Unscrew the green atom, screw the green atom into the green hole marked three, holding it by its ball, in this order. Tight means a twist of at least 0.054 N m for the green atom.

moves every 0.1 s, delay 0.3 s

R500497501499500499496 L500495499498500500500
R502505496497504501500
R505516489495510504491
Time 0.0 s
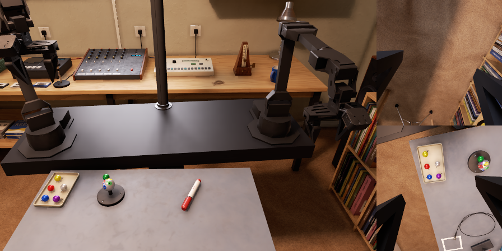C534 R392578424500600500600500507066 L597615401500600501600500508066

R509532478490519507500
R513546468484527510496
R517555462478531511500
R520560461472531510496
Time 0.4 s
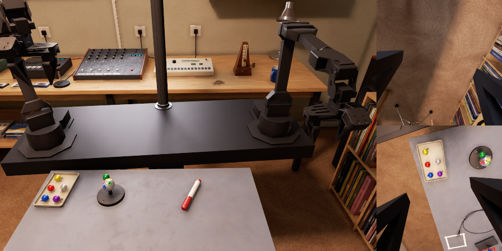C534 R392579423499600499600502503057 L597615401500600501600500508066

R524561463468527507500
R527561465464522503495
R533561470463515498500
R539562477463508492496
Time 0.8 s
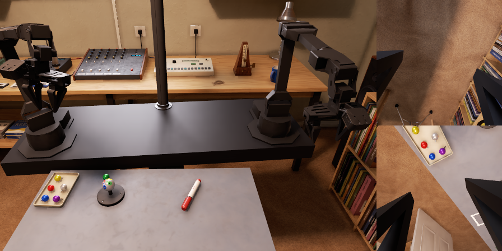C534 R397596411483596478593509464049 L597615401500600501600500508066

R545562489467500487500
R548561503473493483500
R547560517481488481500
R544559528488484480500
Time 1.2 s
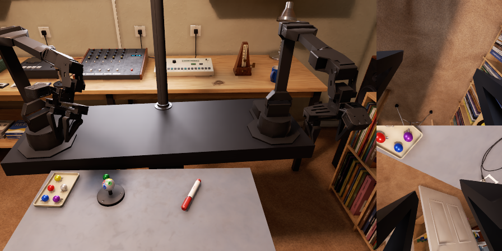C534 R407615402478582447583487446040 L597615401500600501600500508066

R537555535495483482500
R530549537500483485500
R521540534503486489500
R514531528504489492500
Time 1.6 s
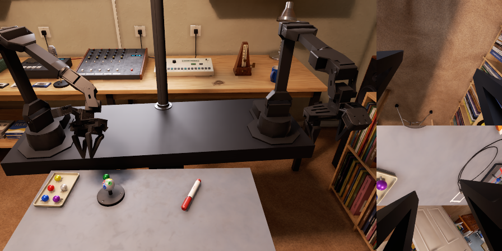C534 R421633406500571429581458459040 L597615401500600501600500508066

R508522520503492495500
hold
hold
hold
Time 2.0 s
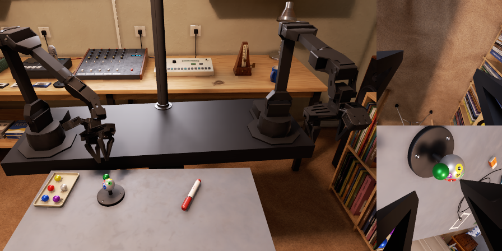C534 R427645416519571432579448468040 L597615401500600501600500508066

hold
R501501500
R504501495
R507501488499499500497
R508502482498499500500
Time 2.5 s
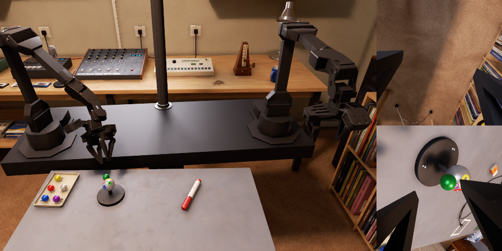C534 R428648418522571433580448470040 L597615401500600501600500508066

R510504479
R510506479498499500500
R509508479498498501497
R509507480498498501500
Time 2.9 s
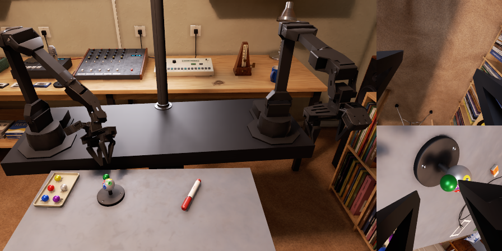C534 R428649415521571433580448470037 L597615401500600501600500508066

R509506482498498501500
R508505484498498500500
R508504487
R507503489
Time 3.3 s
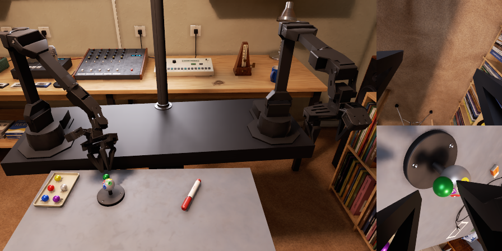C534 R430652410521571432582450472034 L597615401500600501600500508066

R507501492499499499500
hold
hold
hold
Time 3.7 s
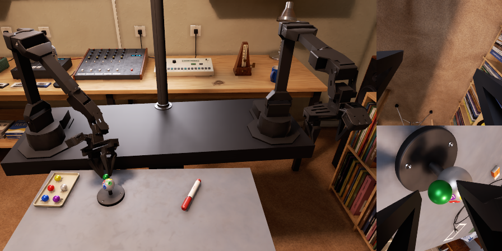C534 R431654406521570432583450474034 L597615401500600501600500508066

hold
R505492498499500497500
R506489500499500496478
hold
hold
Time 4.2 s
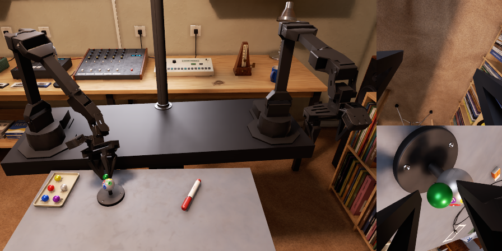C534 R431655406521570432583451475034 L597615401500600501600500508066

hold
R506489500498497499500
R505491500494483514500
R504493500489467531500
R504493500485453544500
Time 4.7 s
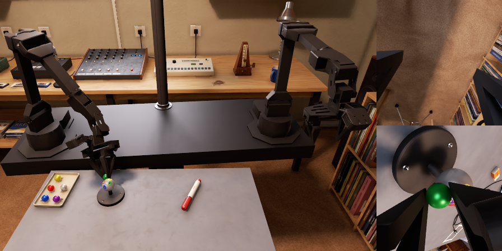C534 R431655406521570432583450475020 L597615401500600501600500508066

R504493499483448550500
R504493499482446551500
R504493499482446551500
R504493499482446551500
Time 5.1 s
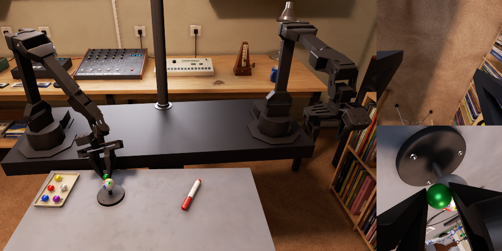C534 R431655406521570432598481511021 L597615401500600501600500508066

R503493499482446552500
R503492499482445552500
R503492499482445552500
R503492499482446552500
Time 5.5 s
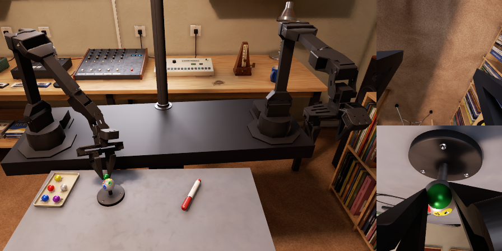C534 R431655406521570432567540562021 L597615401500600501600500508066

R504492499482446551500
R504492499482446551500
R504492498482446551500
R504492498482446551500
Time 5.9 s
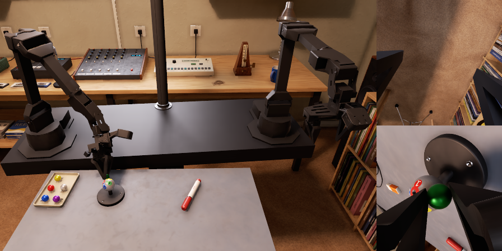C534 R431655406521570432488571569021 L597615401500600501600500508066

R503492498482446551500
R503492498482446551500
R503492498482446551500
R503492498482445552500
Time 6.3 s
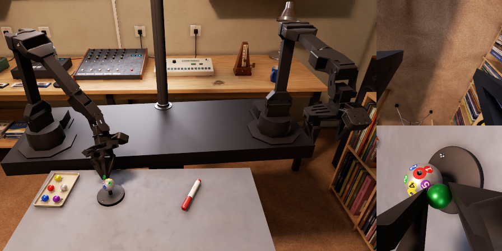C534 R431655406521570432418550527021 L597615401500600501600500508066

R503492498482445552500
R503492498482445552500
R503492498482446551500
R503492498482446551500
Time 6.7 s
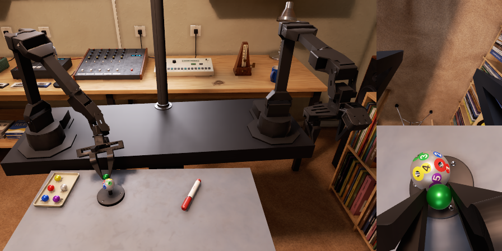C534 R431655406521570432407494465021 L597615401500600501600500508066

R503492498482446551500
R503492498482445552500
R503492498483447550500
R503492498486457540500
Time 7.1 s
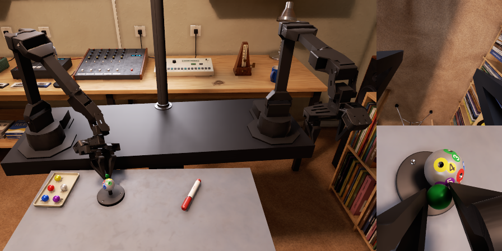C534 R431655406521570432462442428021 L597615401500600501600500508066

R503492498490470527510
R503492498494484514500
hold
hold
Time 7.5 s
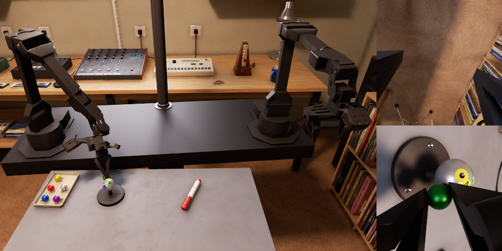C534 R431655406521570432538430439021 L597615401500600501600500508066

R503492498499502496500
R503492498504517481500
R503492498509534465500
R503492498513547452500
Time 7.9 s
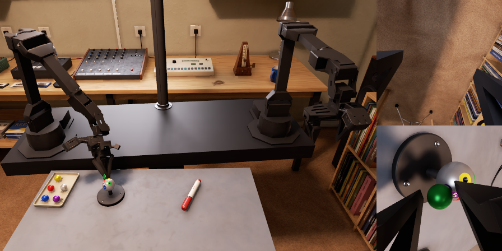C534 R431655406521570432550433445031 L597615401500600501600500508066

R503492498515553446500
R503492497515555444500
R504492497515555444500
R504492497515555444500
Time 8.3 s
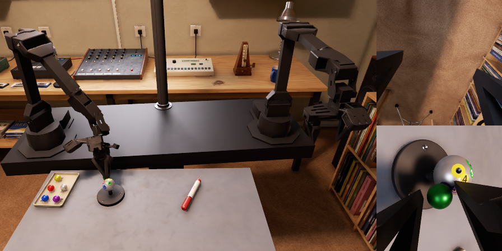C534 R431655406521570432501430428031 L597615401500600501600500508066

R503492497516555444500
R503492497516555444500
R503492497516555444500
R504492498516556443500
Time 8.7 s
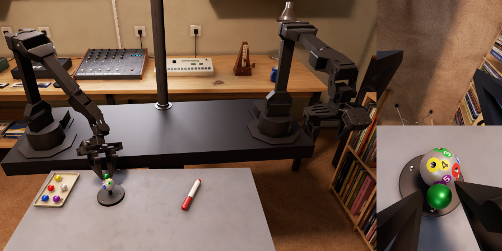C534 R431655406521570432425467443031 L597615401500600501600500508066

R504492498516556443500
R504492498515555443500
R504492498515555444500
R504492499515555444500
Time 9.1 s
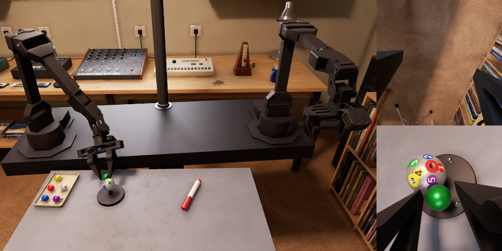C534 R431655406521570432404528500031 L597615401500600501600500508066

R503493499516555444500
R503493499516555444500
R503493499516555444500
R503492499516555444500
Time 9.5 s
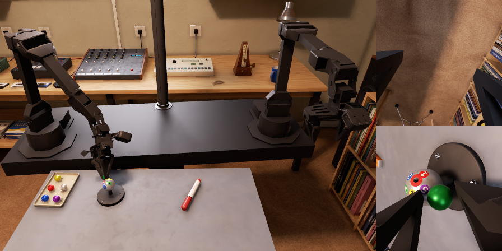C534 R431655406521570432455569557031 L597615401500600501600500508066

R504492499516555443500
R504492499516555443500
R504492498516555443500
R503492499516555444500
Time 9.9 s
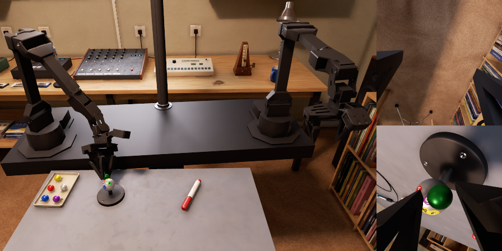C534 R431655406521570432539558572031 L597615401500600501600500508066

R503493499516555444500
R503493499516555444500
R504492499515552446500
R504492499510538461500
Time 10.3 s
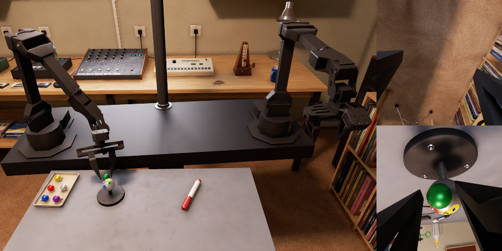C534 R431655406521570432595503532031 L597615401500600501600500508066

R504492499505521477500
hold
hold
R504492498499500497495
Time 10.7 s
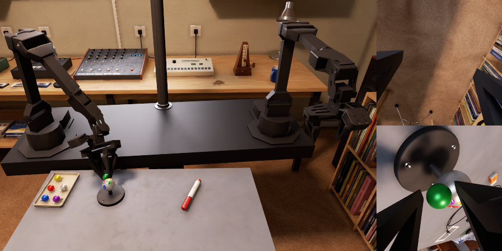C534 R431655406521570432586453478031 L597615401500600501600500508066

hold
R503492498499500498495
hold
R503492499499500498495
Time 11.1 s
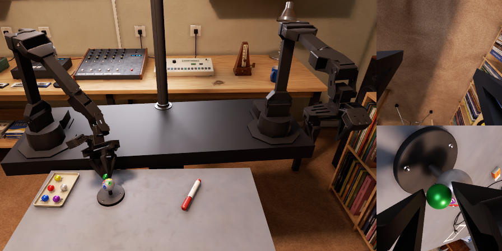C534 R431655406521570432583450474026 L597615401500600501600500508066

hold
R504492498498497500495
R503492498494483514504
R503493498489467531500
R503493498485454544500
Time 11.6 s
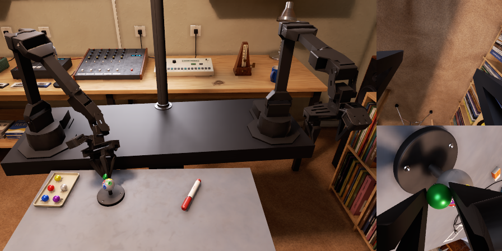C534 R431655406521570432583451474021 L597615401500600501600500508066

R503493498483448549500
R503493498483447551500
R503493498483446551500
R503493498483446552500
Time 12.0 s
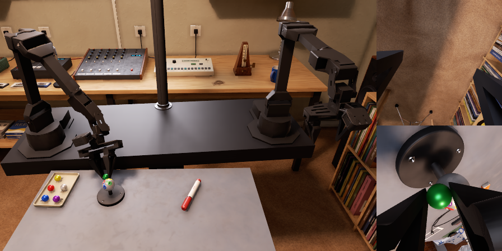C534 R431655406521570432595468496021 L597615401500600501600500508066

R503493497483446551500
R504493497483446551500
R504493497483446551500
R504493497483446551500
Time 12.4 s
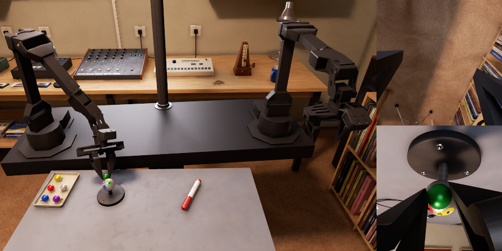C534 R431655406521570432574534558021 L597615401500600501600500508066

R504493497483446550500
R504493497483446550500
R504493497483446550500
R504493497482446551500
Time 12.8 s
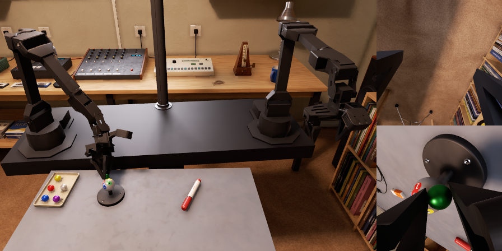C534 R431655406520571432498570572021 L597615401500600501600500508066

R504493497482446551500
R504493497482446551500
R504493497482445552500
R504493497482445552500
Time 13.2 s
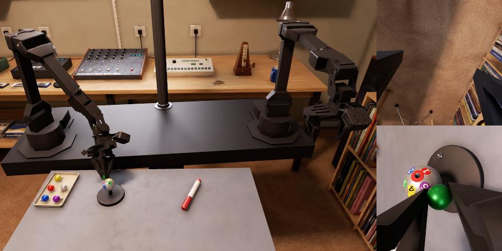C534 R431655406521571432424555535021 L597615401500600501600500508066

R504494497482445552500
R504494497482446552500
R504494498482446552500
R503494498483446552500
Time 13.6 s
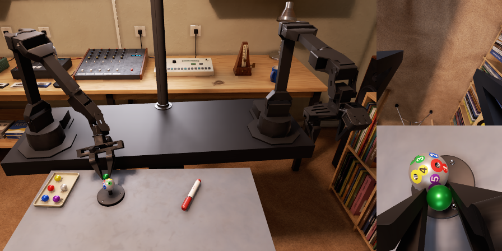C534 R431655406521570432404502473021 L597615401500600501600500508066

R503494497482446552500
R503494497482446552500
R503494497483448550500
R502494497486457541500
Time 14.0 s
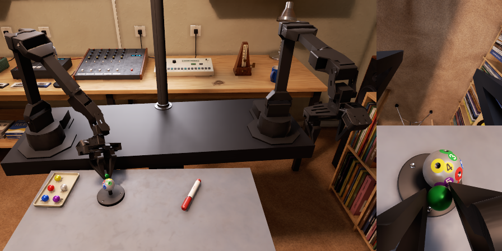C534 R432655406521570432452447430021 L597615401500600501600500508066

R502494497490470528510
R502493496494483515509
hold
R503493497
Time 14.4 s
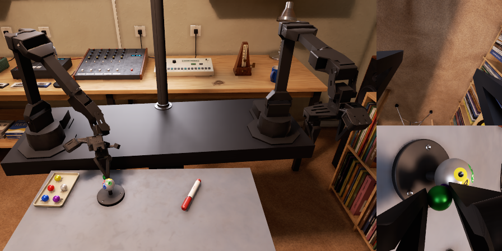C534 R432655406521570432531429436021 L597615401500600501600500508066

R504493498499502496500
R504493498504517481500
R504493498509534465500
R504493498513547452500
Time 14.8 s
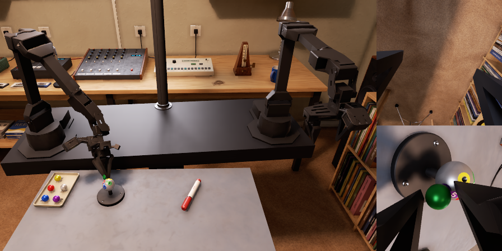C534 R431655406520570432550433445030 L597615401500600501600500508066

R504493498515553446500
R504493498515555444500
R504493498515555444500
R504493498515555445500
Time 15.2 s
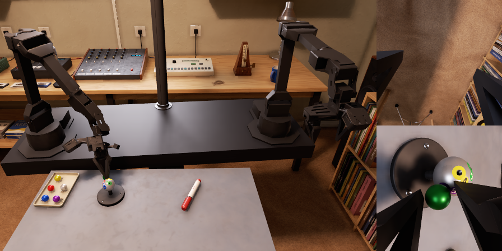C534 R431655406520570432511429430030 L597615401500600501600500508066

R503493498515555445500
R503493498515555444500
R504493498515555444500
R504493498515555444500
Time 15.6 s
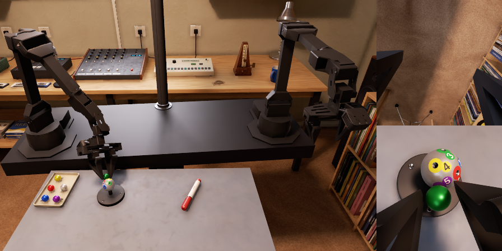C534 R431655406520570432431461439030 L597615401500600501600500508066

R504494498515555444500
R504494498515555444500
R504494498515555444500
R503494498515555445500
